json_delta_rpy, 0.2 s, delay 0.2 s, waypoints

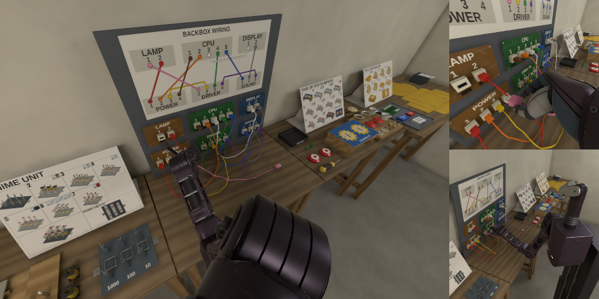R 465 -494 1097, 67 -20 -72, -27 -96 1, 8, tips 15 24 104, 13 52 105, 6 38 53, -8 36 47, -18 35 43. Base. Head -65 43. Camera 85 -79 1629, 31 -66 -68, -90 -43 0

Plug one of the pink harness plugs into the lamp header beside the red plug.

{"arm": {"position": {"x": 57.2, "y": 11.1, "z": 22.8}, "rotation": {"roll": -0.2, "pitch": 0.8, "yaw": -16.1}, "grip": 0.00, "thumb": {"thumb_x": -0.4, "thumb_y": 10.9, "thumb_z": -3.3}, "index": {"index_x": 1.6, "index_y": -11.2, "index_z": -4.0}, "middle": {"middle_x": 0.0, "middle_y": -0.4, "middle_z": 0.4}, "ring": {"ring_x": -0.1, "ring_y": -0.1, "ring_z": -0.3}, "little": {"little_x": 0.6, "little_y": -1.0, "little_z": 0.8}}, "base": {"forward": -0.4, "left": 0.3, "turn_left": 0.0}}
